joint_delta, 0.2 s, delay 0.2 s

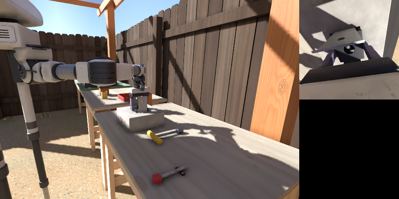R joints 45 91 -91 107 -89 89 140, 719 74 99, -1 0 -100, -98 -20 1, 80. Torso joints 622. Base. Camera 518 -798 358, 28 93 -23, 96 -29 1

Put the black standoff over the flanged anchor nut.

R500500500500499500500516 B500500500
